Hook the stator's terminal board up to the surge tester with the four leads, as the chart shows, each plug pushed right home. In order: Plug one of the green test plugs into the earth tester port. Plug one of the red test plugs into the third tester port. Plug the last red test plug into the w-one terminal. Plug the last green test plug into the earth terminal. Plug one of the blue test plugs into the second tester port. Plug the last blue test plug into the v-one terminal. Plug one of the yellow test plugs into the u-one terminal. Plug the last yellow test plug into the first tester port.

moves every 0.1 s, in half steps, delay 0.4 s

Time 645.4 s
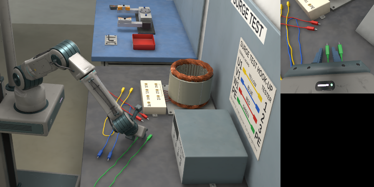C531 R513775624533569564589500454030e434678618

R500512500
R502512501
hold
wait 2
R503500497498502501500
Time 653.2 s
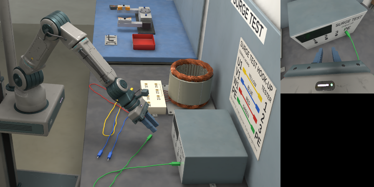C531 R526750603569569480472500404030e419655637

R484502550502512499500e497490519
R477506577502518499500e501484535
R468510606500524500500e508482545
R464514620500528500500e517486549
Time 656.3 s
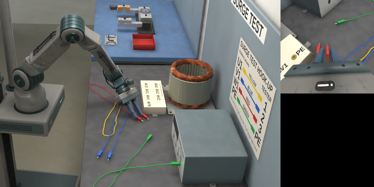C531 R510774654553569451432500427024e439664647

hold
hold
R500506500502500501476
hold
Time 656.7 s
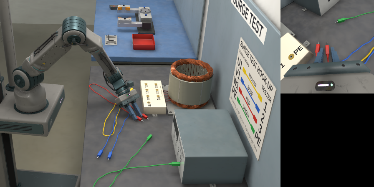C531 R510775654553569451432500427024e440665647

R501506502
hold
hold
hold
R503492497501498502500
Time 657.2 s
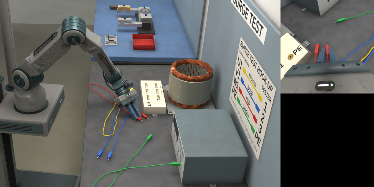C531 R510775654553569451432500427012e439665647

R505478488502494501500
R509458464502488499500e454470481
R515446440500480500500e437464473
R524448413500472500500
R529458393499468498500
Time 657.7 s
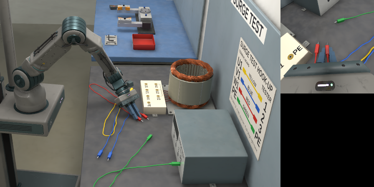C531 R510774654553569451433500426012e437663647

R532472382499466498500
R533482377500464500500
R535488375500464500500
R535492377499464498500
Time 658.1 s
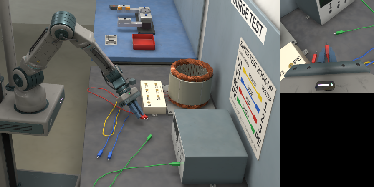C531 R514764639560570461445500416012e424657640

R540500378499464498500
R542504379500464500500
R546510386500466500500
R550516400499468498500
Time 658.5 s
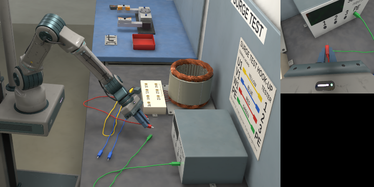C531 R521761614568569477468500405012e417660627

R548520423499474498500
R542520447499480498500
R530514473499488498500
R517510487
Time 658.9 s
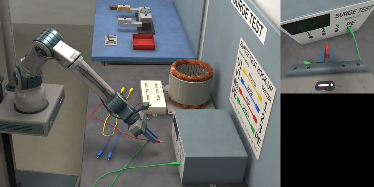C531 R531762589572569496493500400012e421673613

R507504496
R504500501500500500500
hold
hold
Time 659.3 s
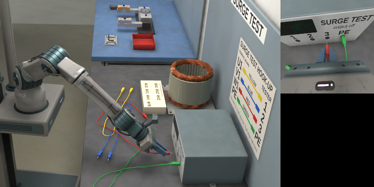C531 R538766579573569505506500400012e426682608

R498500501
hold
R500500500
hold
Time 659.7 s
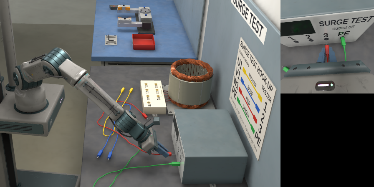C531 R539766579573569505506500400012e427683609

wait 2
R502500501
R504500501
R508500500
R510500499
R511500501
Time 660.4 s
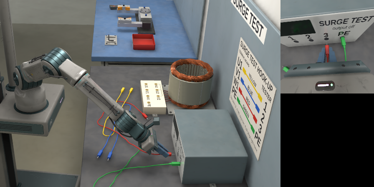C531 R539766579573569505506500400012e427683609

R511498501
R511498501
R511500501
R510500499
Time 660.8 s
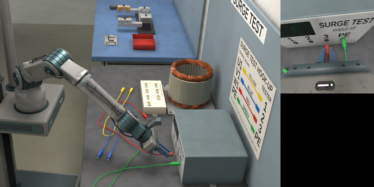C531 R541766579573569505506500400012e429683609

R510502499
R513502501
R513502501
R513502501
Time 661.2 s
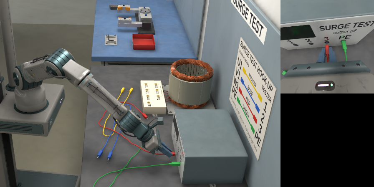C531 R543766579573569505507500400012e431684610

R515502500
R516502500
R516502500
R516502500498500501500
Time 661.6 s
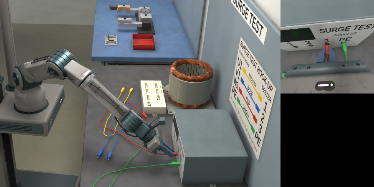C531 R545766579572569505507500400012e432685610

R521502501
R523502500
R523502502
hold
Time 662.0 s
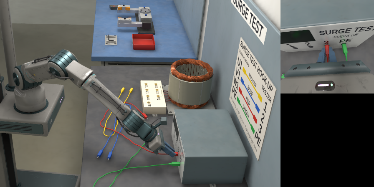C531 R546766579572569505507500400012e434686611

hold
R513502501
R502500501
R502498499
R502498501499500498518
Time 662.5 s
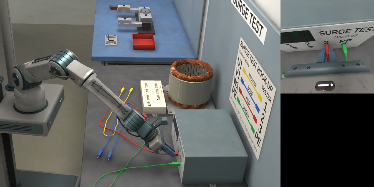C531 R546766579571570505507500400012e434686612

R502498501
hold
R499500496
R499500496
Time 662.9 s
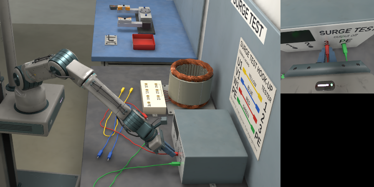C531 R546766579572569504507500400017e433685611

hold
hold
hold
hold
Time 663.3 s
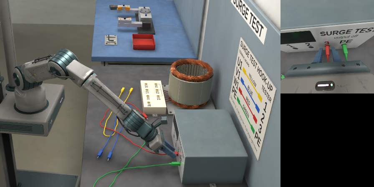C531 R546766579572569505507500400030e433685611

R494488502500500500492
R486474504500498500500
R475456513497490503500
R466448528489480505500
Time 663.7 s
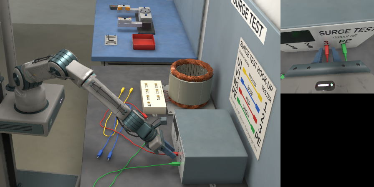C531 R546766579572569505507500400030e433685611

R462446550481466507500
R459454571473452509500
R463470587468440513500
R467482600466434513500e486462533
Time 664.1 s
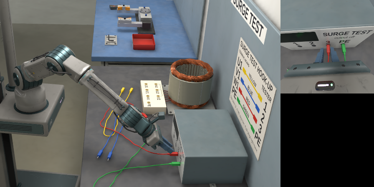C531 R540756583570571508517494402022e429678614

R470492610464432514500e493466535
R468498612464432514500
R471502614464432514500
R472506611464432514500
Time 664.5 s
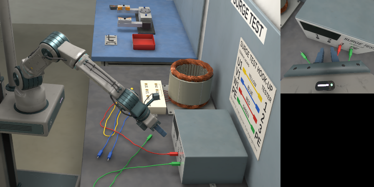C531 R533751599560578517552478417022e424668620

R473510609462434514500
R473512607462434514500
R476516602464434514500
R476522596464434514500
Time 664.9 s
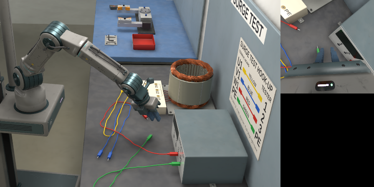C531 R527751622543588521586468460022e424662630

R480528586466438513500e522498542
R483532575470444512500
R487534553475454509500
R491532536483468507500
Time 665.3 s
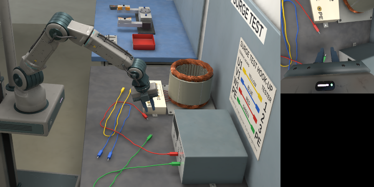C531 R521754644526596512595473514022e428658643

R495524520490482503500
R498516507496492501500
R499506502
hold
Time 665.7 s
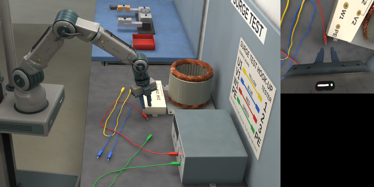C531 R518761656517599501585485550022e433659649

hold
R500500500
hold
hold
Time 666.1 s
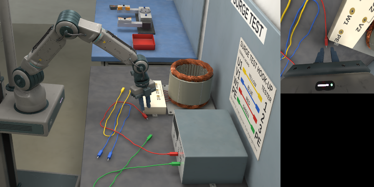C531 R518763657516599500584486553022e434659650

hold
R504530499496508507500
R506556498491512513500
R507556502492510510500
R502534499
R499520498
R499518498
R500514500
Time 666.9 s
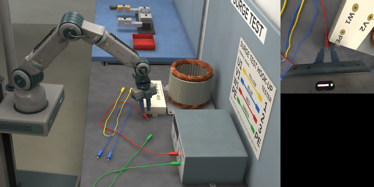C531 R519772657510599495587494548022e440664652

R500510500
hold
hold
R498500501500500500478
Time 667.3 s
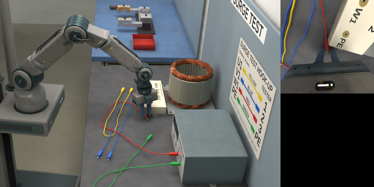C531 R519776657510599495588494548022e442665652

hold
R500500500
hold
hold
